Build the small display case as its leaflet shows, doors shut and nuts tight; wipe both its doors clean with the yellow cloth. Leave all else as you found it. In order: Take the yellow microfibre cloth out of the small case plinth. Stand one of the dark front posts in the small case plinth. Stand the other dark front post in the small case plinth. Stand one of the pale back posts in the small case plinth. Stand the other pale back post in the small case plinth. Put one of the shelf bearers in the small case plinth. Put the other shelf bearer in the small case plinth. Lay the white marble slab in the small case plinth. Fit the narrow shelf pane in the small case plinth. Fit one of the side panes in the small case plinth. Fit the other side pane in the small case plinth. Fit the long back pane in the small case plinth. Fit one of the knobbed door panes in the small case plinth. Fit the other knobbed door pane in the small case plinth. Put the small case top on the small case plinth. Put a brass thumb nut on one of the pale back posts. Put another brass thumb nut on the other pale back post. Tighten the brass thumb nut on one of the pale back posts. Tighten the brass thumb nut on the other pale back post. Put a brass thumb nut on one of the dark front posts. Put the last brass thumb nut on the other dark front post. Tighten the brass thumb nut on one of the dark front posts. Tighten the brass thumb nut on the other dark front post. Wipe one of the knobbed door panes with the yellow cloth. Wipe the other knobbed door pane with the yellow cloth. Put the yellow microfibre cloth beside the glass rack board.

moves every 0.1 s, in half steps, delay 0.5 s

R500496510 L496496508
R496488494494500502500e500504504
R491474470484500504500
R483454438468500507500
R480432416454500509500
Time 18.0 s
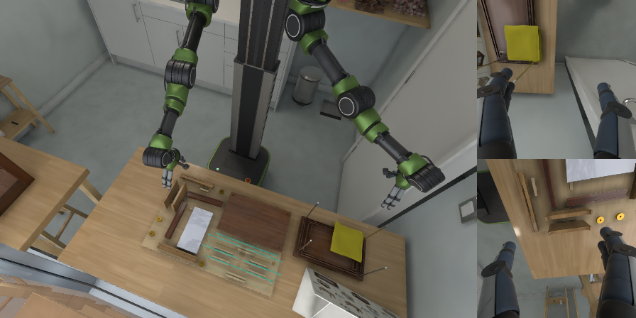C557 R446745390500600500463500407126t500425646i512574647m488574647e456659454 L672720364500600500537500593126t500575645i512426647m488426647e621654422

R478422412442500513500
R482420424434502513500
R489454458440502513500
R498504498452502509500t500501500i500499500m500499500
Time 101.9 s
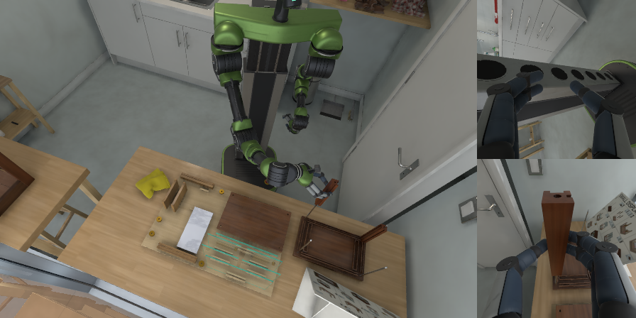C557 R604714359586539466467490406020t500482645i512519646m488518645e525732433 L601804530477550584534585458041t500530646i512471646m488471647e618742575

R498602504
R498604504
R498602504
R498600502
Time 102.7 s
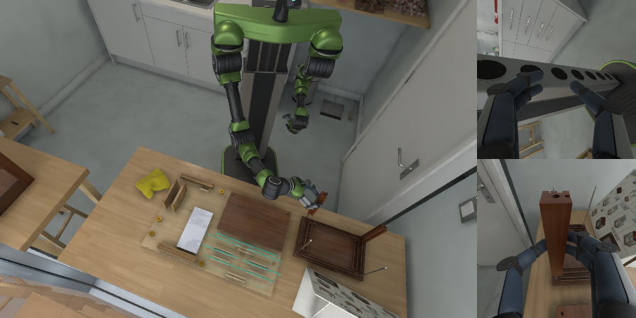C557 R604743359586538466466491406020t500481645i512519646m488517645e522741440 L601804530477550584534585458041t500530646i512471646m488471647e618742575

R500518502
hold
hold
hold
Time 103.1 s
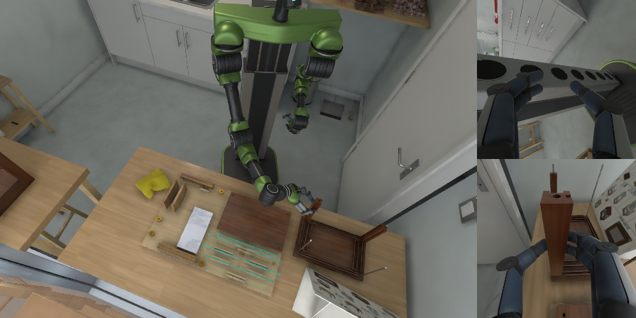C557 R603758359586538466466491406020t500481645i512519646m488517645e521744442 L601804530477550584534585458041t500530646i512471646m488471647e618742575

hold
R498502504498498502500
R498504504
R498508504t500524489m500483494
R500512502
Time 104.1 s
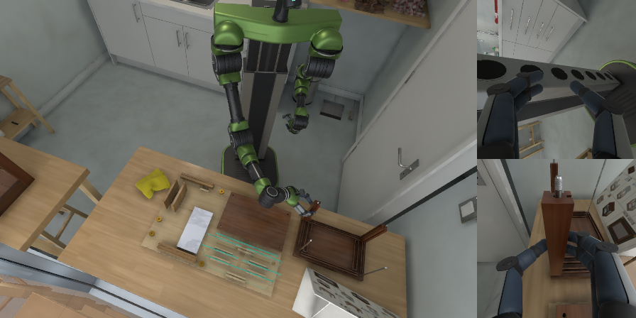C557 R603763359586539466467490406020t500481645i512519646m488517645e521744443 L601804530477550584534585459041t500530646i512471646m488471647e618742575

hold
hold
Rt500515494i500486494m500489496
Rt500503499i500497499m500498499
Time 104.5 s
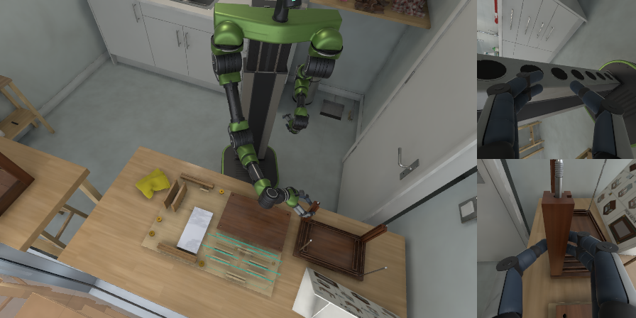C557 R603765359586539466467490406020t500481645i512519646m488518645e521744443 L601804530477550584534585458041t500530646i512471646m488471647e618742575

Rt500499500i500501500m500501500
Rt500498500i500502500m500502500
Rt500497500i500503500m500503500
Rt500494500i500504500m500505500
Rt500494500i500505500m500505500
Ri500502501m500504501
Ri500501501
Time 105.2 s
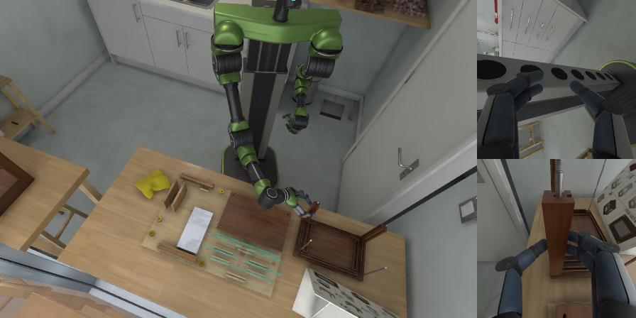C557 R603765359586538466467490406024t500480645i512521646m488519646e521744443 L601804530477550584534585458041t500530646i512471646m488471647e618742575

Rm500502501
Rm500501500
hold
hold
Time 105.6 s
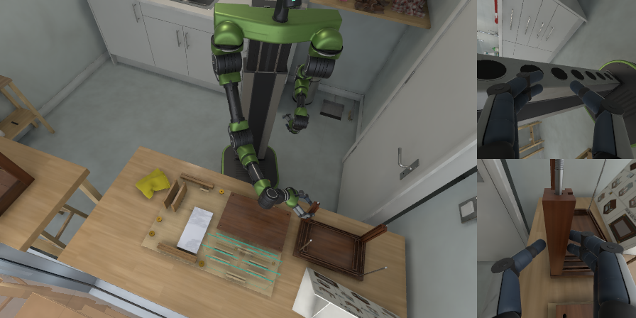C557 R603766359586539466467490406034t500474645i512526646m488524646e521744443 L601804530477550584534585458041t500530646i512471646m488471647e618742575

hold
R488490506
R476482509
R458472517
R446468521
R434474521506502500500
R424486518510506502500
R414504518518510504500
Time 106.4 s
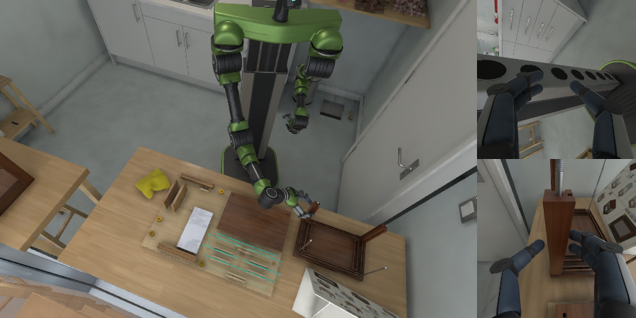C557 R603765359586539466467490406037t500473645i512526647m488526646e521745443 L601804530477550584534585459041t500530646i512471646m488471647e618742575

R402518518526514507500
R386526522534520507500
R369532527540524507500
R353536537548528507500
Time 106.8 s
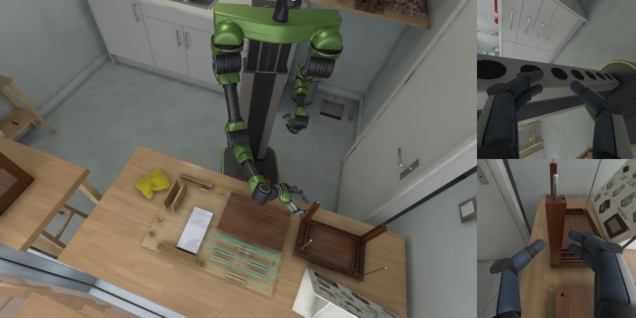C557 R594761362585539466467491406037t500473645i512526647m488526646e517748446 L601804530477550584534585458041t500530646i512471646m488471647e618742575

R341536545554532509500
R335536553558536509500
R333532559560540507500
R333530565562544507500
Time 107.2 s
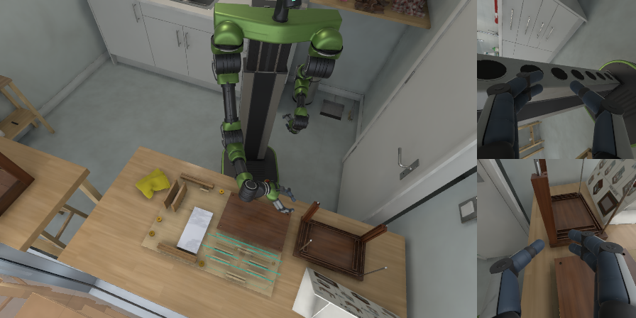C557 R578764364581547465459503409037t500473645i512526647m488526646e511753450 L601804530477550584534585459041t500530646i512471646m488471647e618742575

R334526571562546507500
R338522575562548505500
R342518577562550503500
R348516579562552501500
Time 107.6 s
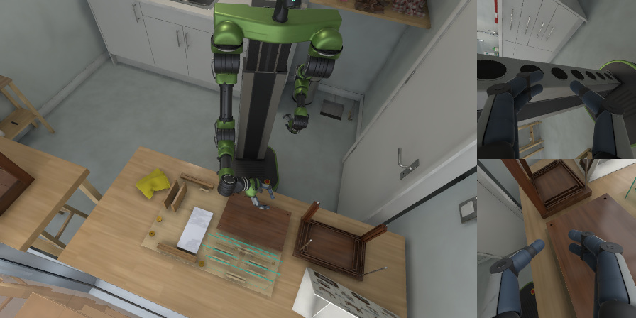C557 R552770371572562467442526423037t500473645i512526647m488526646e501759458 L601804530477550584534585459041t500530646i512471646m488471647e618742575

R354512581560554501500
R358508583558556499500
R362504585556558497500
R368502587554560495500
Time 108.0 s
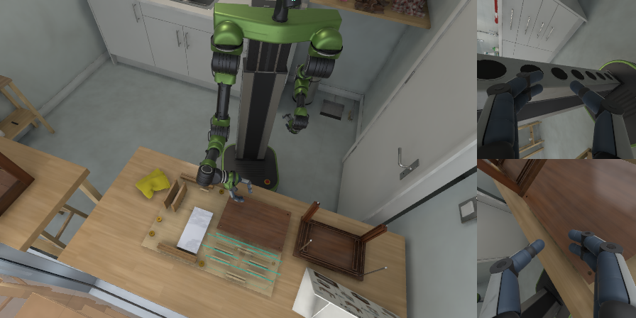C557 R525775381561574473424545453037t500473645i512526647m488526646e493764468 L601804530477550584534585459041t500530646i512471646m488471647e618742574

R374500589554560495500
R380498592552562493500
R386494592550562491500
R392492592546562489500
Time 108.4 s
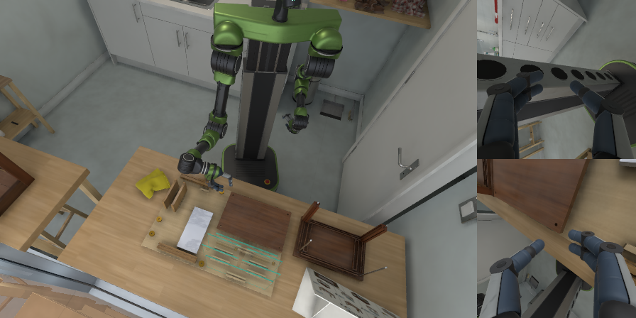C557 R501777394554582482416554494037t500473645i512526647m488526646e488766477 L601804530477550584534585459041t500530646i512471646m488471647e618742574

R400490588544560489500
R418492576536554489500
R437492563528544491500
R461496539518528494500
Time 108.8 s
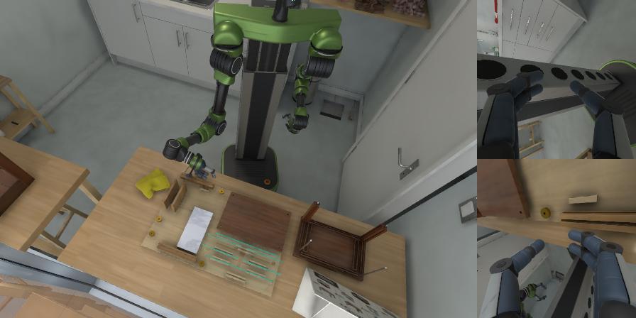C557 R480777408552585489423552538037t500473645i512526647m488526646e486768485 L601804530477550584534585458041t500530646i512471646m488471647e618742574

L502500500
hold
hold
hold
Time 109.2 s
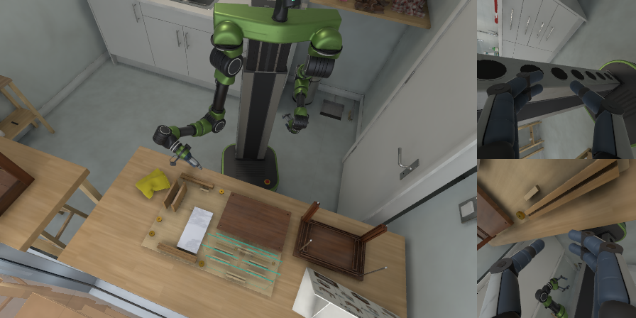C557 R464776422555583491444544571037t500473645i512526647m488526646e484769491 L601804530477550584534584458041t500530646i512471646m488471647e618742574

hold
hold
hold
R502498498
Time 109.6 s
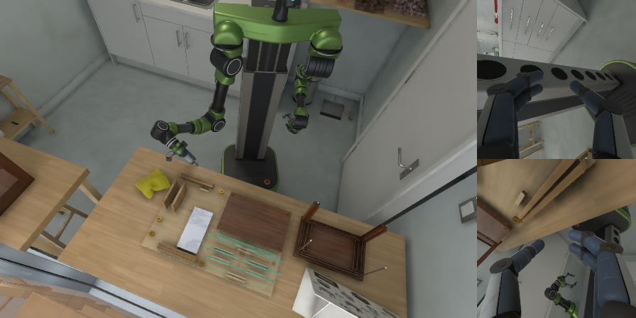C557 R461775425555583491452540578037t500473645i512526647m488526646e484769493 L601804530477550584534584458041t500530646i512471646m488471647e618742575

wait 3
B500500501
B504500510
B511501525
B518503542
B524504555
B527504564
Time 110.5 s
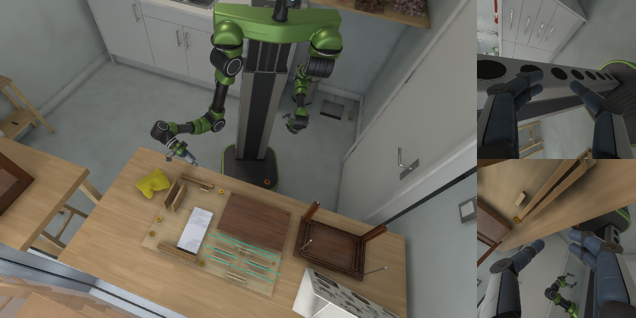C557 R461775425555583491452540578037t500473645i512526647m488526646e484769493 L601804530477550584534584458041t500530646i512471646m488471647e618742574

B528504566
B526504562
B522503553
B515502539
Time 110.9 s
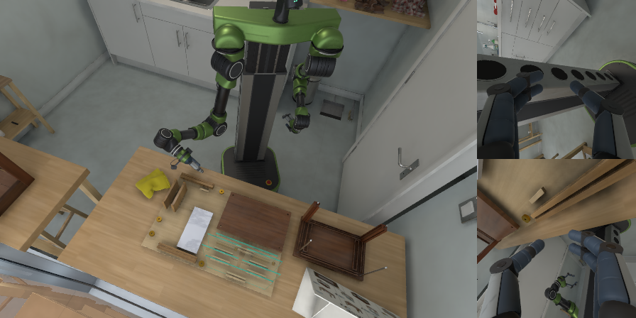C557 R471775412556583496445541573037t500473645i512526647m488526646e487769484 L601804530470550581537584461041t500530646i512471646m488471647e615742575

R500498506 B508501521
hold
hold
hold
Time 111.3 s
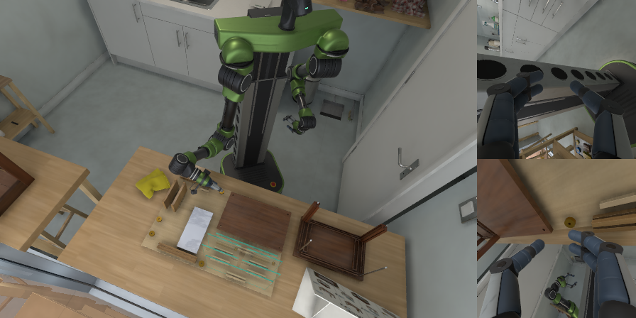C557 R496775386555583507432540562037t500473645i512526647m488526646e498769461 L602804526455550574544585469041t500530646i512471646m488471647e607742574

hold
hold
R480498508506510500500
R454496519512522502500
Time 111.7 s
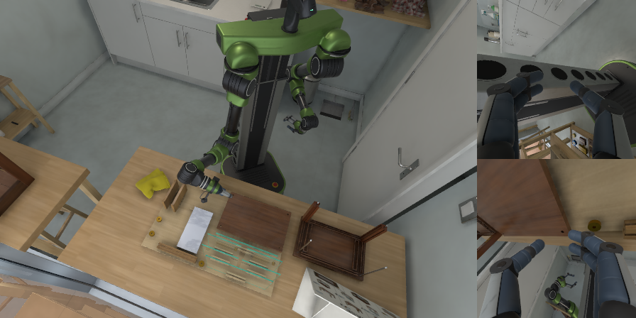C557 R504775381555583510429540558037t500473645i512526647m488526646e504769453 L603804526451550572545585472041t500530646i512471646m488471647e604742574

R423494532518538502500
R403494544524550503500
R387492556528560503500
R381490564530566501500
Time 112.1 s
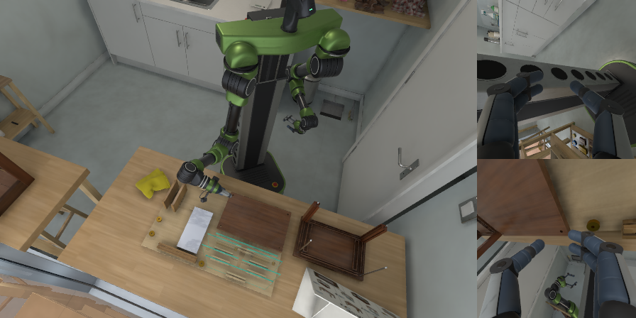C557 R504775381555583510429540558037t500473645i512526647m488526646e504769453 L603804526452550572545584472041t500530646i512471646m488471647e604742574

R377490569530570501500
R376488575528572501500
R376488581528572501500
R376488585526572503500
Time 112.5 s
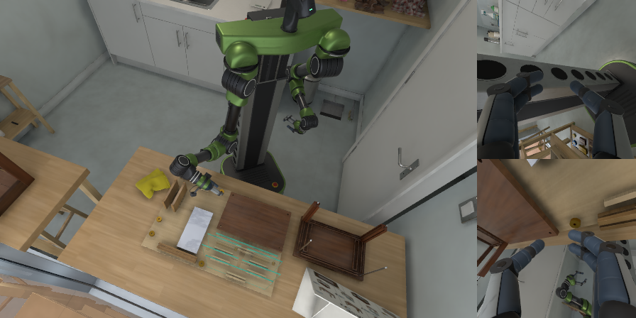C557 R492775386556583506443533575037t500473645i512526647m488526646e503769455 L602804526452550572545584472041t500530646i512471646m488471647e604742573

R376494589526570505500
R380502590524568507500
R396514582522558506500
R419528566518548508500
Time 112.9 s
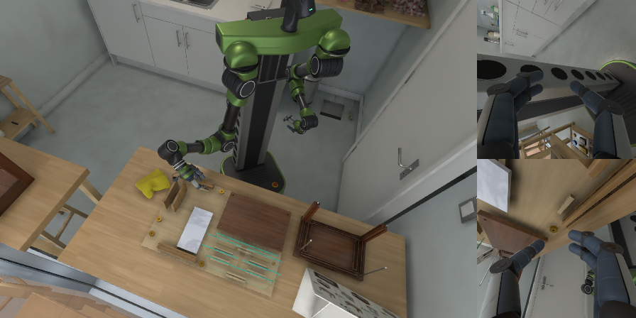C557 R471773396557582497477519595037t500473645i512526647m488526646e499769458 L602804526452550572545584472041t500530646i512471646m488471647e604742573

R453540541512530506500
R484546518
R500536504
hold
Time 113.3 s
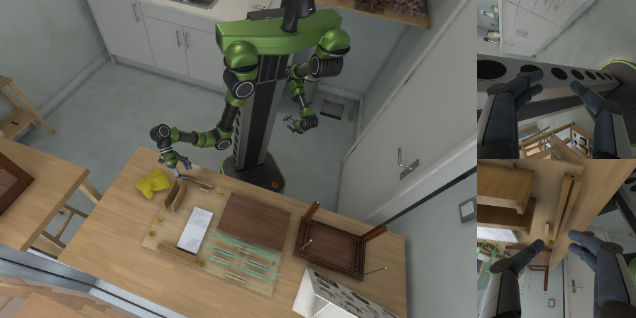C557 R451772410552584487515505599037t500473645i512526647m488526646e495769461 L602804526452550572545584472041t500530646i512471646m488471647e604742573

hold
R502502500
hold
hold
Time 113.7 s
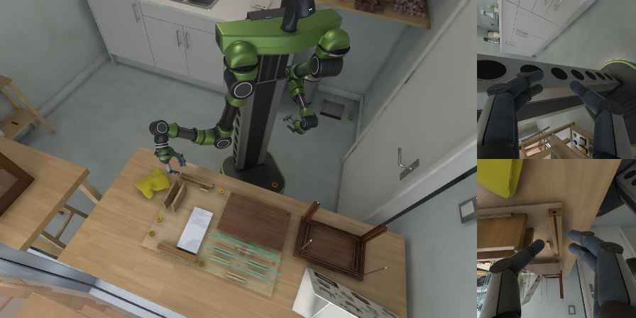C557 R443779416548586484532500595037t500473645i512526647m488526646e495769464 L602804526452550572545584472041t500530646i512471646m488471647e604742573

R504508500
R508520498
R512534498500502500500
R514542496
R514548496
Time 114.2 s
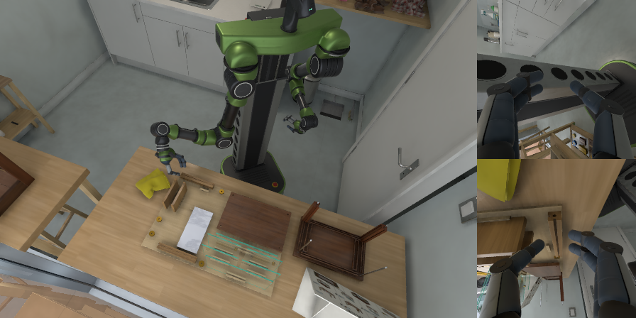C557 R443780416547587484532500595037t500473645i512526647m488526646e497769464 L602804526452550572545584472041t500530646i512471646m488471647e604742573

R516550496500502500500
R514544496
R512536496
R508524498
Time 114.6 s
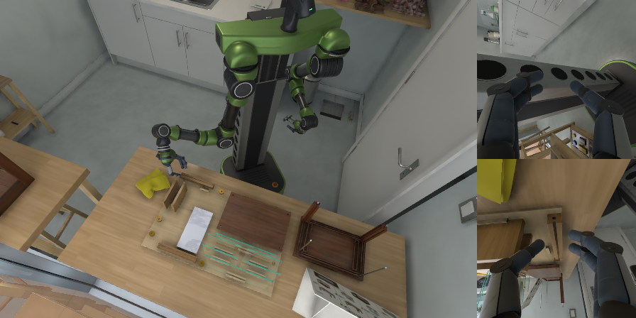C557 R444784416547587484532500595037t500473645i512526647m488526646e499770464 L602804526452550572545584472041t500530646i512471646m488471647e604742573

hold
hold
Rt500503501i500495500m500496500
Rt500511501i500488500m500488500
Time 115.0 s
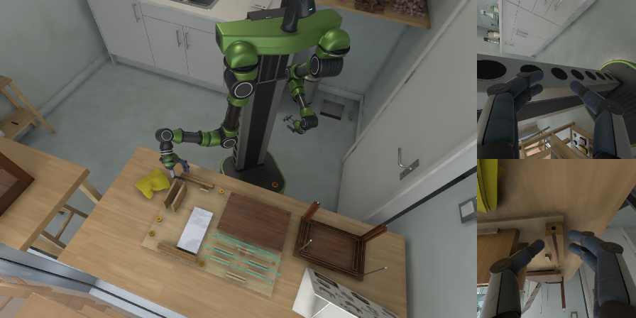C557 R447792415547587483533500594037t500473645i512526647m488526646e504770466 L602804526452550572545584472041t500530646i512471646m488471647e604742573

Rt500511500
Rt500507498i500494498m500494499
Rt500515493i500487495m500489496
Rt500523489i500481492m500483493
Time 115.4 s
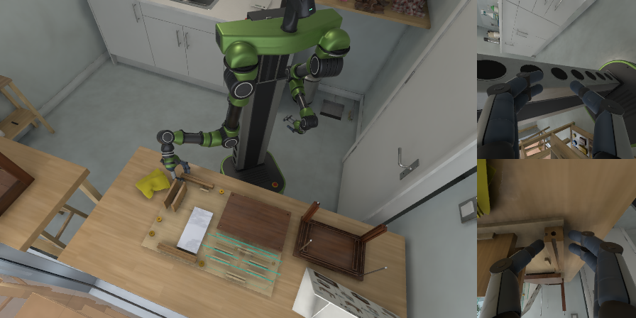C557 R447794415547587483533500594037t500473645i512526647m488526646e505771466 L602804526452550572545584472041t500530646i512471646m488471647e604742573

Rt500524488i500480492m500481492
Rt500525488i500478491m500479491
hold
Ri500478490
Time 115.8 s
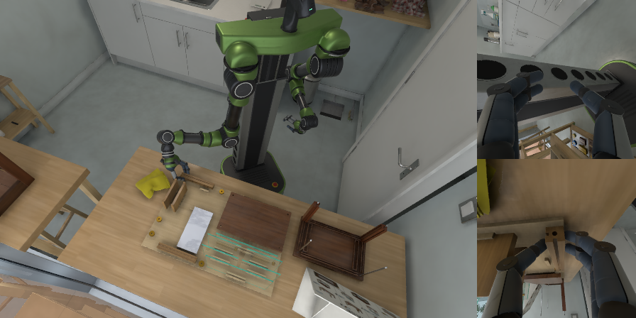C557 R447794415547587483533500594022t500479646i512519647m488519647e505771466 L602804526452550572545584472041t500530646i512471646m488471647e604742573

hold
hold
R500486500504498498500
R500472498508496498500
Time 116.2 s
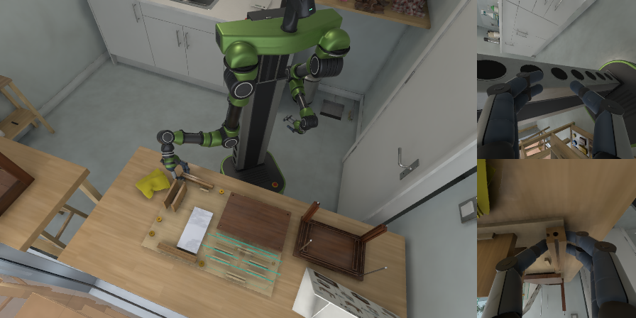C557 R447794415547587483533500594020t500482644i512518646m488519647e505771466 L602804526452550572545584472041t500530646i512471646m488471647e604742573

R500448498508494498500
R502430496
R510418490502492500500
R522412478498486504500
R537410453496474508500
R550410427494464514500
R566414399494456520500
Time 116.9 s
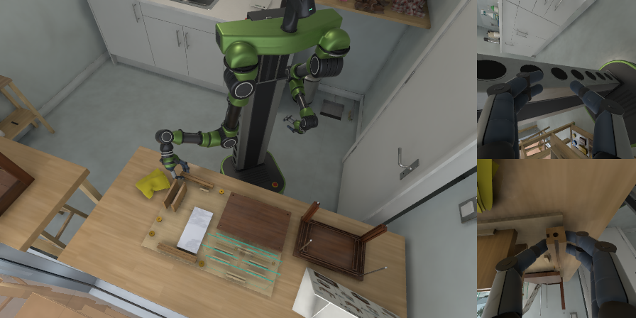C557 R447790415548587487532497595020t500482644i512518646m488519647e503770465 L602804526452550572545584472041t500530646i512471646m488471647e604742573

R579420378491450524500t500524489i500478491m500478490
R593426364489448528500
R601430360489446532500
R609434362487446534500
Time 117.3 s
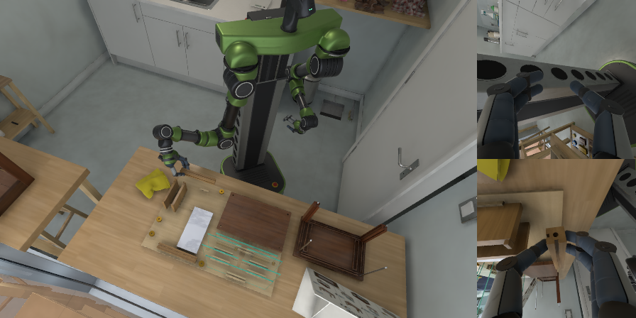C557 R450777412547588490525497597020t500482644i512518646m488519647e498769463 L602804526452550572545584472041t500530646i512471646m488471647e604742573

R613436364487448536500
R619436368485450536500
R623434373483454536500
R627432379481456536500
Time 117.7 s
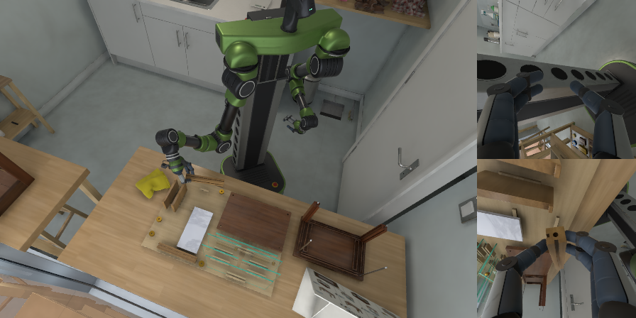C557 R461764395537593498499503600020t500482644i512518646m488518646e493767453 L602804526452550572545584472041t500530646i512471646m488471647e604742573

R630430385479458536500
R632426393477462536500
R636424397475464533500
R638420405473466533500
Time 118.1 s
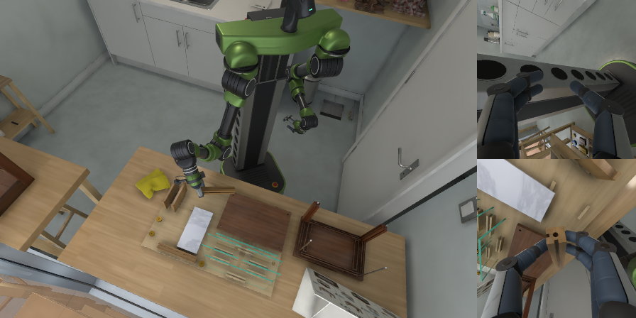C557 R478754373518598500469505595020t500482644i512518646m488518646e494764438 L602804526452550572545584472041t500530646i512471646m488471647e604742573

R640418411473468533500
R642416419471470533500
R644414425471472533500
R647412431469472533500
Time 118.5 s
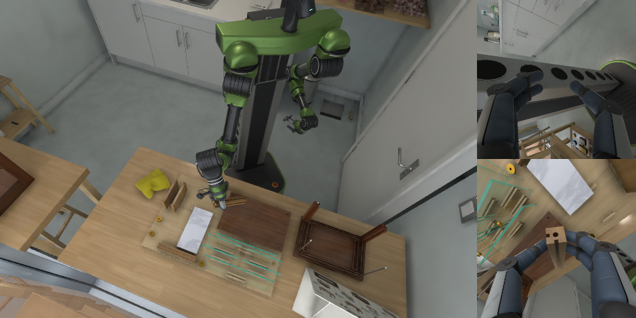C557 R498743353498600492446506584020t500482644i512518646m488518646e503758422 L603804526452550572545584472041t500530646i512471646m488471647e604742573

R647408439469474533500
R649406447467474533500
R649402455465476533500
R649400463465476531500
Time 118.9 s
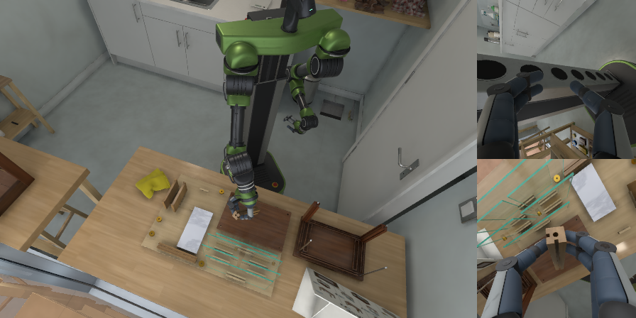C557 R521731338482595476430505572020t500482644i512518646m488518646e517751410 L603804526452550572545585472041t500530646i512471646m488471647e604742573

R649400471465476531500
R646400479463476527500t500523490
R642402487463476525500
R630410497464478519500
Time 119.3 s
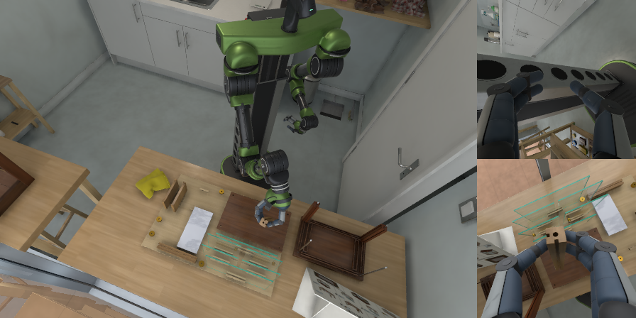C557 R544716326470585457420502560020t500482644i512518646m488518646e534742404 L603804526452550572545585472041t500530646i512471646m488471647e604742574

R614428504466480515500
R582472508474484509500
R550518507
R522550504
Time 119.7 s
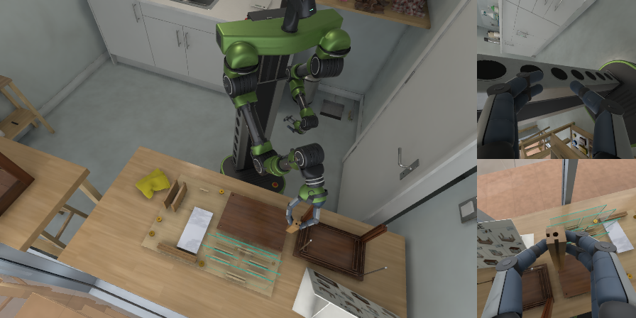C557 R568700320463569438413497549020t500482644i512518646m488518646e551734404 L603804526452550572545585472041t500530646i512471646m488471647e604742574

R506554502496498500500m500477490
R500540500
hold
R498506502
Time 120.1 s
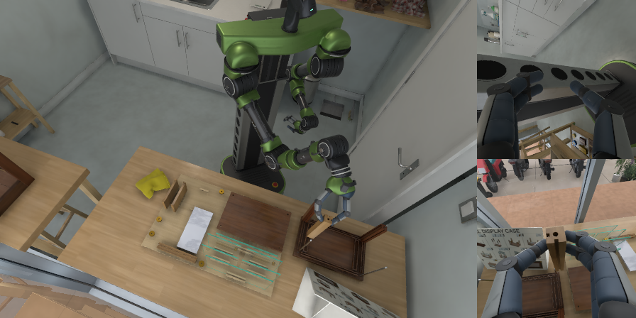C557 R588688320465553422408497539020t500481644i512518646m488518646e562730407 L603804526452550572545585472041t500530646i512471646m488471647e604742574

hold
hold
hold
hold
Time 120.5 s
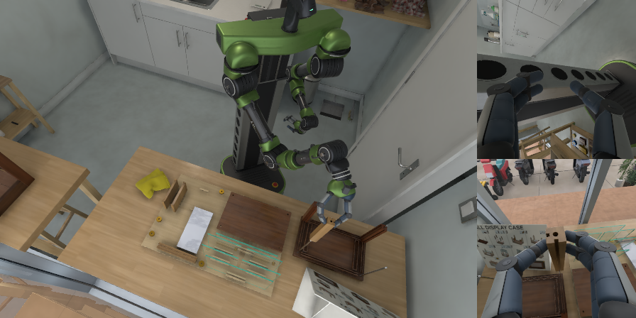C557 R591695320467550420407498537020t500481644i512518646m488518646e561736412 L603804526451550572545585472041t500530646i512471646m488471647e604742574

hold
R496498504
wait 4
R498502500
R498506500502502500500
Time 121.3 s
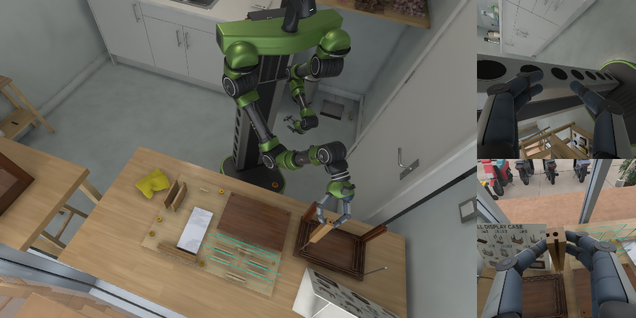C557 R591696320467550420407498537020t500481644i512518646m488518646e560737412 L603804526451550572545585472041t500530646i512471646m488471647e604742574

R498510498502504500500
R498510500t500523490m500477488
R498510500
R498510502
R498510502
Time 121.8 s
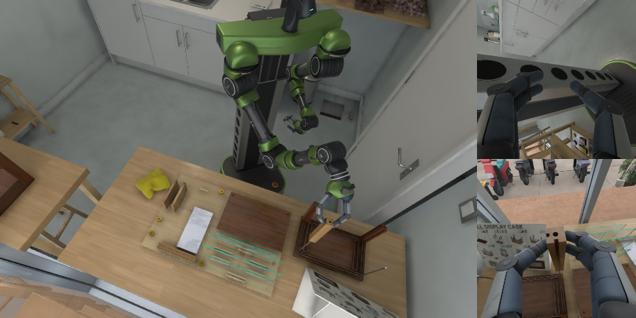C557 R591697320467550420407498537020t500481644i512518646m488518646e560737412 L603804526451550572545585472041t500530646i512471646m488471647e604742574

R498508502
R498508502
R498498500
hold
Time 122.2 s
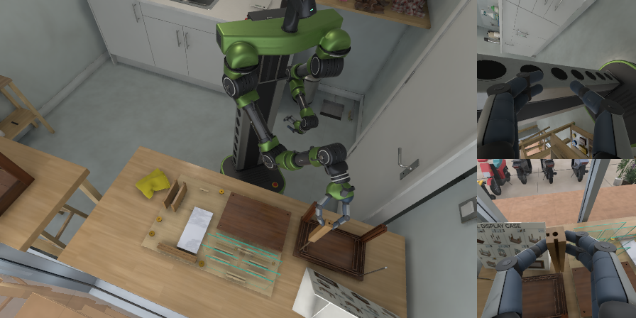C557 R591699320465551421408497539020t500481644i512518646m488518645e560737413 L603804526451550572545585472041t500530646i512471646m488471647e604742574

hold
hold
hold
R498498504
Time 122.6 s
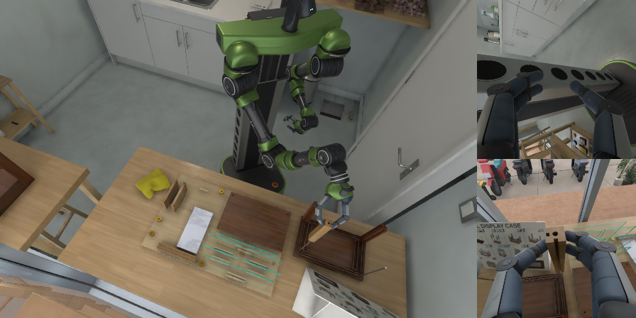C557 R591699320465550421408498539020t500481644i512518646m488518645e560738413 L603804526451550572545585472041t500530646i512471646m488471647e604742574

R498496502
R500492502
R498490502
R498490502
hold
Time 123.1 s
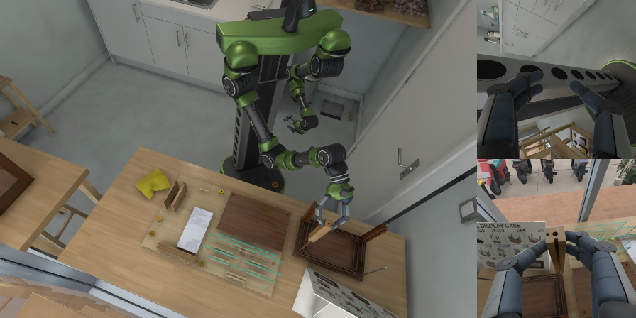C557 R591699320465551421408497539020t500481644i512518646m488518645e560737413 L603804526451550572545585472041t500530646i512471646m488471647e604742573

hold
hold
hold
R498498500498498500500
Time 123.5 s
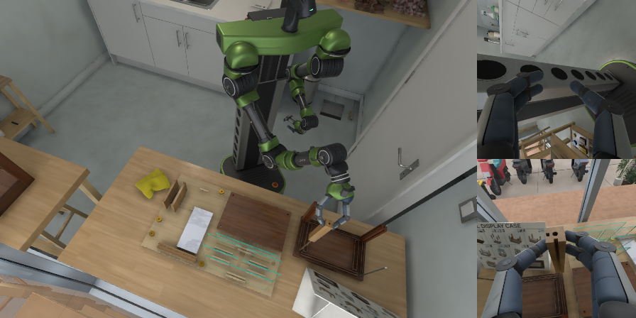C557 R591698320465551421408497539020t500481644i512518646m488518645e560737413 L603804526451550572545585472041t500530646i512471646m488471647e604742574

R498500500496498500500
R496502498494498500500
R496504500
R496506500
R498508502t500522491i500477490m500478490
R498510502
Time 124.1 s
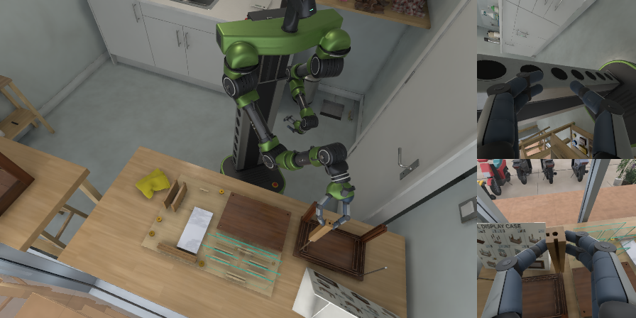C557 R591698320465550421408497539020t500481644i512518646m488518645e560737412 L603804526451550572545585472041t500530646i512471646m488471647e604742574

R498510502
hold
hold
R498500502
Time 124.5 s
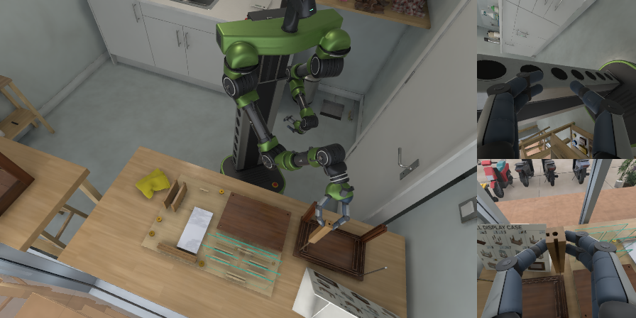C557 R591699319466549419407498538020t500481644i512518646m488518645e559738413 L603804526451550572545585472041t500530646i512471646m488471647e604742574

hold
hold
R498514502498498502500
R498534502
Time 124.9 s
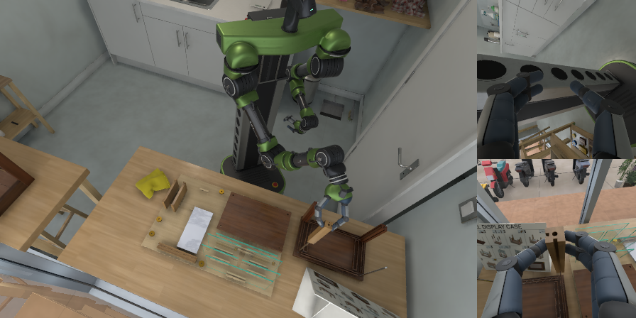C557 R591700319466548419407498538020t500481645i512518646m488518645e559739414 L603804526451550572545585472041t500530646i512471646m488471647e604742574

R498558502
R498574502
R498588502
R498598502
R498602500
